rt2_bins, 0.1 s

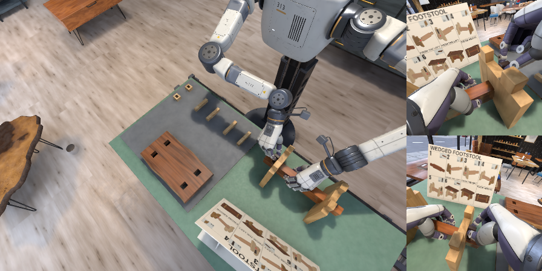R 475 260 163, 1 45 -89, 100 0 1, 0, tips 17 37 124, 16 57 126, 6 45 63, -10 43 56, -22 42 50. L 472 342 96, 0 -46 -89, -100 3 -2, 24, tips 14 -27 124, 21 -66 125, 4 -65 125, -13 -64 121, -28 -63 110. Base. Camera 838 333 946, -26 -39 -88, -71 70 -10

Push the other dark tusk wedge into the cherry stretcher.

0 128 128 127 129 128 128 255 128 128 128 128 128 128 128 128 128 128 128 128 128 128 128 128 128 128 128 128 128 232 128 128 128 128 128 128 128 128 128 128 128 128 128 128 128 128 128 128
